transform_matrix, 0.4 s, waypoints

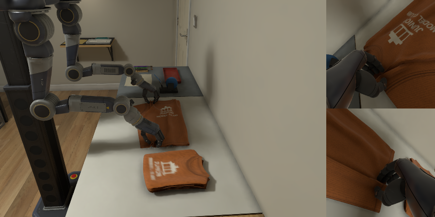R 470 -190 14, 3 0 -100, 100 -1 3, 18, tips 16 37 120, 21 68 124, 4 72 124, -13 73 122, -28 75 110. L 471 227 14, 3 0 -100, -100 0 -3, 18, tips 16 -37 120, 21 -67 124, 4 -72 124, -13 -73 121, -28 -75 110. Base. Camera 462 -1072 661, 6 88 -47, 100 -7 0
right matrix: 0.005 1.000 0.030 0.470 1.000 -0.005 0.001 -0.190 0.001 0.030 -1.000 0.014; gripper: 0.018; thumb: 0.016 0.037 0.120; index: 0.021 0.068 0.124; middle: 0.004 0.072 0.124; ring: -0.013 0.073 0.122; little: -0.028 0.075 0.110
left matrix: -0.002 -1.000 0.026 0.471 -1.000 0.002 0.003 0.227 -0.003 -0.026 -1.000 0.014; gripper: 0.018; thumb: 0.016 -0.037 0.120; index: 0.021 -0.067 0.124; middle: 0.004 -0.072 0.124; ring: -0.013 -0.073 0.121; little: -0.028 -0.075 0.110
base: 0.000 0.000 0.000

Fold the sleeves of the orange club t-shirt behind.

right matrix: 0.005 0.999 0.032 0.472 1.000 -0.005 0.001 -0.191 0.001 0.032 -0.999 0.010; gripper: 0.014; thumb: 0.016 0.036 0.122; index: 0.021 0.063 0.123; middle: 0.004 0.067 0.124; ring: -0.013 0.064 0.122; little: -0.028 0.067 0.110
left matrix: -0.002 -1.000 0.027 0.474 -1.000 0.002 0.003 0.228 -0.003 -0.027 -1.000 0.011; gripper: 0.016; thumb: 0.016 -0.034 0.123; index: 0.021 -0.064 0.124; middle: 0.004 -0.067 0.125; ring: -0.013 -0.065 0.122; little: -0.028 -0.067 0.110
